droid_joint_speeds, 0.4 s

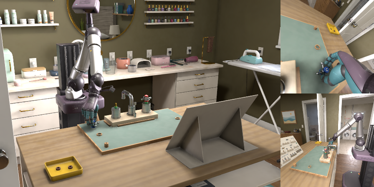R joints -48 23 -50 119 -24 21 68, 498 -35 51, 0 0 -100, 73 -68 0, 37, tips 15 21 125, 24 72 125, 6 73 125, -10 40 66, -22 39 60. Torso joints 574. Base. Camera 2002 -533 674, -85 45 -28, 47 89 1

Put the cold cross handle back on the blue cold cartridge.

[0.01, 0.02, 0.01, 0.00, 0.01, -0.02, 0.00, 0.77, 0.000, 0.018, 0.000, 0.000, -0.018, 0.000, 0.000, -0.019, 0.000, 0.000, 0.000, 0.000, 0.000, 0.000, 0.000, 0.000, 0.000, 0.000, 0.000]
